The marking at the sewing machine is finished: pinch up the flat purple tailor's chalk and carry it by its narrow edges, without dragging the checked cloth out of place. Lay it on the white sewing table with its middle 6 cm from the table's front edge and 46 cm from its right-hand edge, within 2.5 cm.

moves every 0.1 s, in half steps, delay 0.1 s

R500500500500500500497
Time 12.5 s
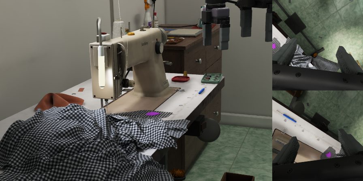C515 R565558612499600500537500407094e611489666 L581540538500600500538500407094e629484483

R496512509498500502500
R493528527495498507493
R485548544494496511500
R478564551491494515500e530568545
R464578548490492519495e528548532
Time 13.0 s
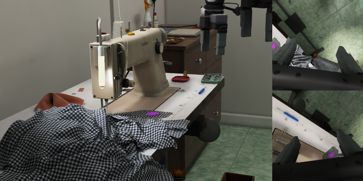C515 R563566618494600496539498408087e614496672 L581540538500600500538500407094e629484483

R449588541490492520500e513538519
R441580521490494519494
R441558491493494517500
R443538471493494515500
R444528465493496513495e479662494
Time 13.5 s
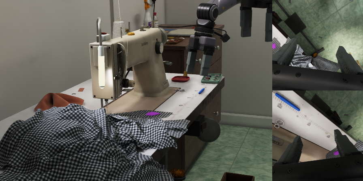C515 R549585622479597486545497411076e614512677 L581540538500600500538500407094e629484483

R436526451493496515500e471664470
R426518429492494521495e456638445
R421512413492494523500e450608431
R418508407490494522500
R415508402490494520500
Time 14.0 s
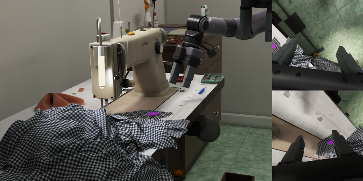C515 R531590605466591478550498413066e605550667 L581540538499600500538500407094e629484483

R417512404492494519500
R421516413495496517500
R430520429495498513500e460516435
R445520449e467502451
R457518467
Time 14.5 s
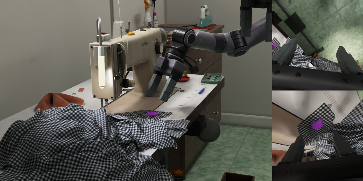C515 R512594582455585471554500416066e592561646 L581540538500600500538500407094e629484483

R474512485
hold
R498502502500500502500
hold
R500502502500500500477
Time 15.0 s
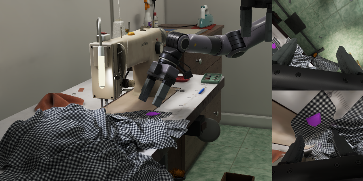C515 R507597579454584471554500416066e588561640 L581540538500600500538500407094e629484483

R502504502
R502508502
R504510503e502494511
R503512505498502500500e502490513
R501510504e502492511
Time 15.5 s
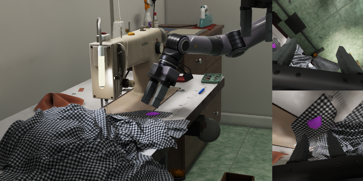C515 R508598580454584471554500416043e588561641 L581540538500600500538500407094e629484483

R502512502
R502512502
R502512502
R502512502
R500512500
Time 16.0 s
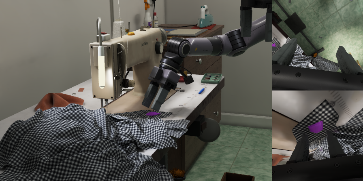C515 R508601580454584470553499415043e589561643 L581540538500600500538500407094e629484483

R500512500
R500512500
R500510502
R500510500
R500508500
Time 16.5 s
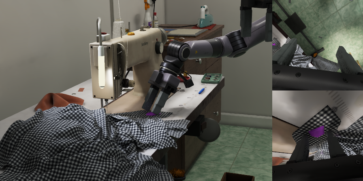C515 R508604581454584470553499415043e590562642 L581540538500600500538500407094e629484483

R500506500
R500500500
hold
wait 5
R500498500498500500490
R500498500500500500490
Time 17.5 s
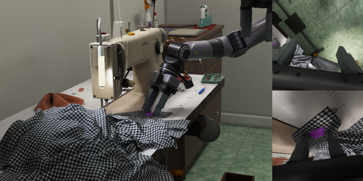C515 R508605580454584470553499415043e590562642 L581540538500600500538500407094e629484483

R500500500500500500488
R500500500
R500498500
R500492500
R502486500
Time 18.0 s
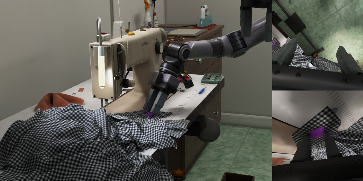C515 R508605580454584470553499415033e590562643 L581540538500600500538500407094e629484483

R503476505
R505470507
R503478505
hold
hold
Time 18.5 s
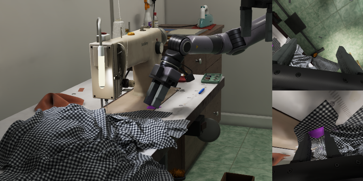C515 R509599581454584470553499415033e589560644 L581540538500600500538500407094e629484483

R515496515
R532490533
R547488550
R558492558
R561496563
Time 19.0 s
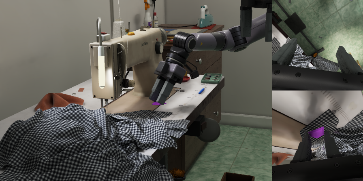C515 R515597588454584470553499415033e594557652 L581540538500600500538500407094e629484483

R563504565
R561516563
R556526558
R539532540
R522532523
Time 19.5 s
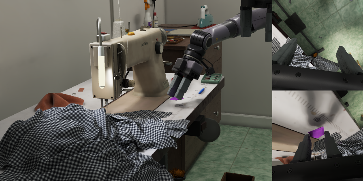C515 R530600604453583470553500415033e607544671 L581540538500600500538500407094e629484483

R508526510
R501518504500500498500
R500510500
hold
R500508500
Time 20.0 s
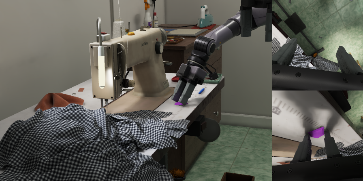C515 R533605607454583470553499415033e609542673 L581540538500600500538500407094e629484483

hold
hold
R502506500
R502504500500500500513
hold
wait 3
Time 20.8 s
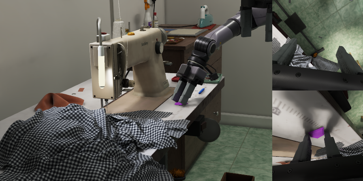C515 R533605607453583470553499415033e609542673 L581540538500600500538500407094e629484483

hold
R498502502
R500490502
R499474504500500498524
R505450505
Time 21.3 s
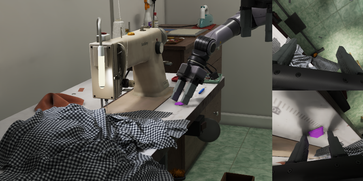C515 R533604607454583470553499415061e609542673 L581540538500600500538500407094e629484483

R515434509500500500524
R524422515
R530420516
R528434515
R522454512
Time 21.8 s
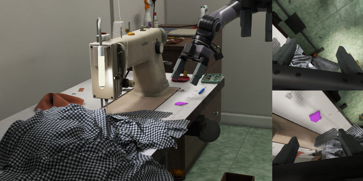C515 R538585611454583470553499415094e613526677 L581540538500600500538500407094e629484483

R511476508500502498500
hold
R500500500500500500500
hold
hold
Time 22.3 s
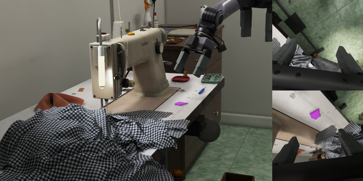C515 R540581612454584470553499415094e615517678 L581540538500600500538500407094e629484483

hold
hold
hold
hold
hold
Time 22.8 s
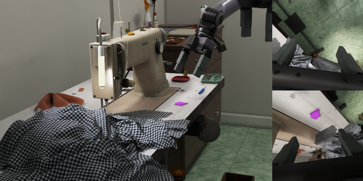C515 R540581612454584470553499415094e615517678 L581540538500600500538500407094e629484483

hold
hold
hold
hold
hold
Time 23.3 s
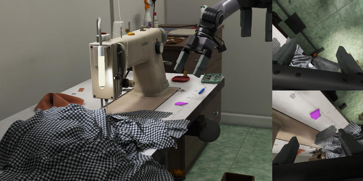C515 R540581612454584470553499415094e615517678 L581540538500600500538500407094e629484483

done
